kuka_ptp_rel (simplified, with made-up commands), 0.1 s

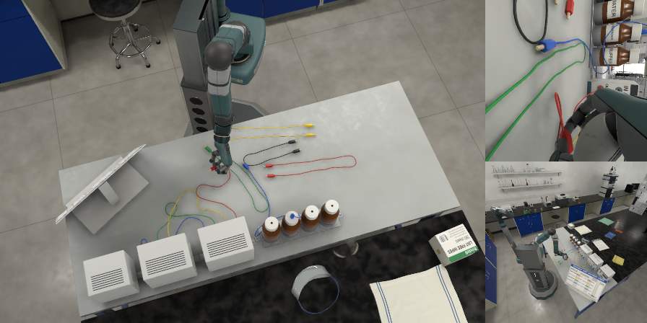R joints 85 43 138 -50 -61, 79 -449 38, -49 -47 -74, 76 -64 -10, 2, tips 19 33 107, 18 55 110, 6 45 62. Torso joints 661. Base. Camera 456 -1196 1943, -13 39 -91, 97 26 -3

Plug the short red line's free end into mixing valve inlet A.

PTP_REL {A1 2.17, A2 1.78, A3 -2.35, A4 0.48, A5 0.14}
GRIP(0.0)
SET_thumb({thumb_x -0.4, thumb_y -1.3, thumb_z 0.9})
SET_index({index_x -0.2, index_y 0.9, index_z 1.0})
